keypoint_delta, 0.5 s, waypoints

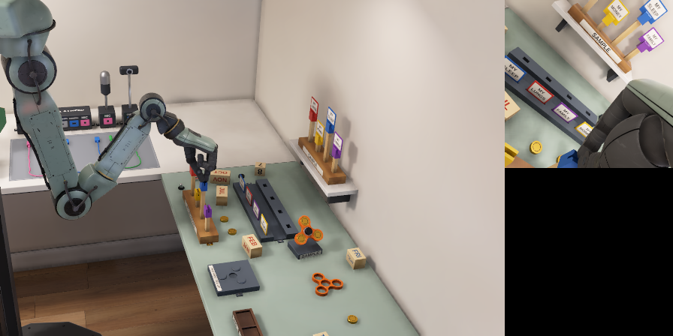R -81 992 1652, 12 98 -15, 97 -9 21, 0, tips 17 53 148, 22 64 151, 8 54 76, -13 51 68. Base. Camera 1945, 3 50 87, 100 -6 0

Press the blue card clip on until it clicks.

R529493516497498492497498492t506526488i505471486m500500500r500500500 B500500500
